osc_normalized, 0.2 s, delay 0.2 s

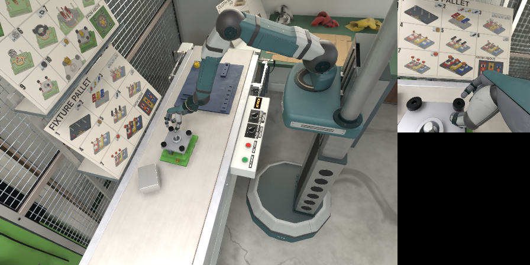R 642 174 97, 20 50 -84, 93 -38 0, 23, tips 16 20 124, 15 73 125, 7 44 73. Base. Camera 159 843 1077, 28 -54 -79, -94 -31 -12

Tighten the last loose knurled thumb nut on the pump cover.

[0.009, -0.005, 0.002, -0.150, 0.039, 0.146, 0.51, 0.000, 0.000, 0.000, 0.000, 0.000, 0.000, 0.000, 0.000, 0.000, 0.000, 0.000, 0.000]
